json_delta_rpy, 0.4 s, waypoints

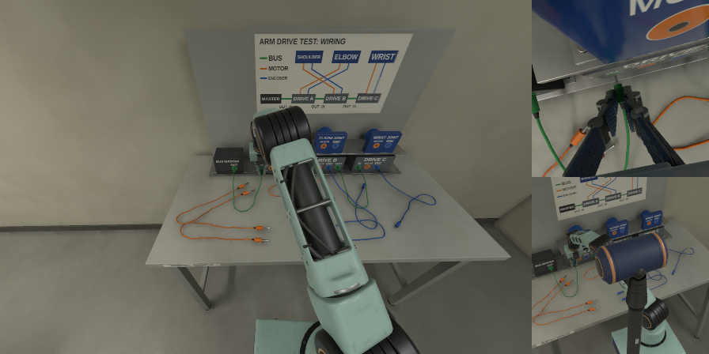R 707 191 62, 30 2 -95, 7 -100 0, 12. Base. Camera 4 139 663, 74 3 -67, 4 -100 0

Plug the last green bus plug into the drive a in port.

{"arm": {"position": {"x": 8.2, "y": 1.0, "z": -0.1}, "rotation": {"roll": 0.1, "pitch": -0.6, "yaw": -0.7}, "grip": 0.00}, "base": {"forward": 0.1, "left": -0.1, "turn_left": 0.0}}
